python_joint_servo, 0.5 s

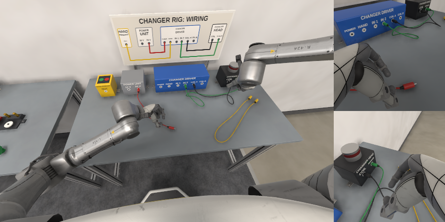R joints 85 81 -102 111 -131 67 -20, 610 -422 147, 51 19 -84, 12 -98 -15, 10, tips 17 32 122, 18 70 123, 7 47 80, -11 44 71. L joints 27 31 -54 123 31 -63 63, 495 -32 50, -23 -47 -85, -92 38 4, 11, tips 17 -31 122, 18 -70 124, 7 -47 80, -11 -44 71. Torso joints 756. Base. Head -7 53. Camera 129 -10 626, 60 -7 -80, -12 -99 0
right.servo_j([1.486, 1.411, -1.786, 1.937, -2.278, 1.176, -0.354])
right.gripper.move(0.010)
right.move_thumb(0.017, 0.032, 0.122)
right.move_index(0.018, 0.070, 0.123)
right.move_middle(0.007, 0.047, 0.080)
right.move_ring(-0.011, 0.044, 0.071)
left.servo_j([0.478, 0.542, -0.937, 2.142, 0.533, -1.103, 1.104])
left.gripper.move(0.011)
left.move_thumb(0.017, -0.031, 0.122)
left.move_index(0.018, -0.070, 0.124)
left.move_middle(0.007, -0.047, 0.080)
left.move_ring(-0.011, -0.044, 0.071)
torso.move(0.756)
base.move(0.000, 0.000, 0.000)
head.move(-0.120, 0.923)

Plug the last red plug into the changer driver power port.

right.move_thumb(0.016, 0.033, 0.122)
right.move_index(0.018, 0.069, 0.123)
left.servo_j([0.468, 0.537, -0.943, 2.129, 0.532, -1.086, 1.095])
left.gripper.move(0.010)
left.move_thumb(0.016, -0.032, 0.122)
left.move_index(0.018, -0.069, 0.124)
left.move_middle(0.006, -0.047, 0.080)
left.move_ring(-0.011, -0.043, 0.071)
